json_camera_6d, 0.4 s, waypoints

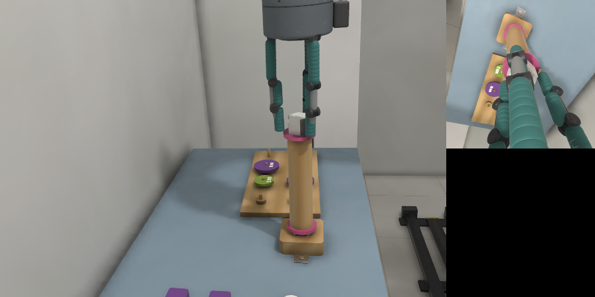R 121 -43 692, 8 92 39, -58 37 -73, 46. Base. Camera 476, -9 -92 -39
{"arm": {"position": [0.121, -0.043, 0.692], "rotation": [0.810, 0.167, -0.562, -0.581, 0.365, -0.728], "gripper": 0.046}, "base": [0.000, 0.000, 0.000]}

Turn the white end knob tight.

{"arm": {"position": [0.121, -0.043, 0.693], "rotation": [0.806, 0.169, -0.566, -0.585, 0.363, -0.725], "gripper": 0.025}, "base": [0.000, 0.000, 0.000]}
